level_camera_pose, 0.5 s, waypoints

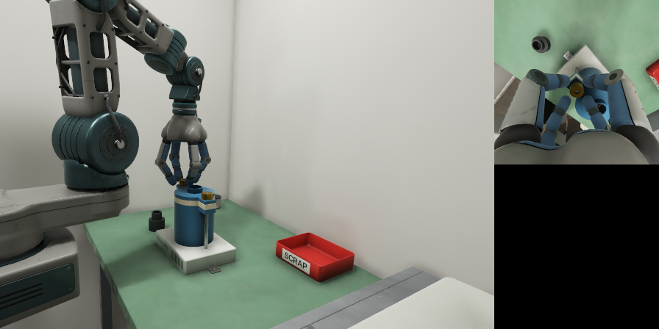R -152 199 818, 0 100 0, 58 0 -82, 38, tips 0 -29 157, 28 0 157, 0 29 157, -29 0 157. Base. Camera 375, 1 19 98, 100 -5 0
R462550455500600500558500418038t500500500i500500500m500500500r500500500 B500500500

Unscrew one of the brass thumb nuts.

R462550455500600500470500405008t500516496i480500494m500479494r520500494
